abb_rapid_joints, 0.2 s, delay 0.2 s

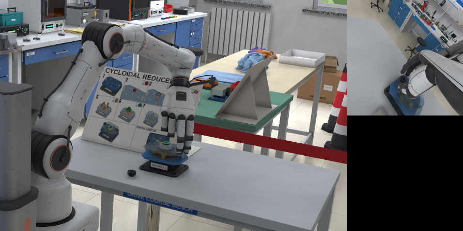R joints 13 30 80 -65 125 101, 542 -209 946, -1 1 -100, -91 -41 0, 36, tips 21 38 176, 34 93 178, 9 97 178, -14 57 88, -31 56 80. Torso joints 436. Base. Camera -1169 -852 1565, 89 36 -27, 39 -92 7
MoveAbsJ [13.0,30.3,79.7,-65.4,125.3,100.5], vmax, fine, tool0;
g_MoveTo 35.7;
Set_thumb [20.5,37.9,175.8];
Set_index [34.1,93.1,177.5];
Set_middle [9.3,96.7,177.5];
Set_ring [-14.1,57.5,87.6];
Set_little [-31.1,56.5,80.0];
Set_torso [435.8];
Set_base [0.0,0.0,0.0];

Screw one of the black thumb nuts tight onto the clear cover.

MoveAbsJ [12.9,30.6,79.7,-65.5,125.3,100.7], vmax, fine, tool0;
g_MoveTo 5.3;
Set_thumb [22.6,58.4,171.7];
Set_index [32.2,84.3,175.4];
Set_middle [8.2,85.1,174.3];
Set_ring [-14.0,57.1,88.3];
Set_little [-29.7,56.0,80.7];
Set_base [-0.1,0.1,0.0];
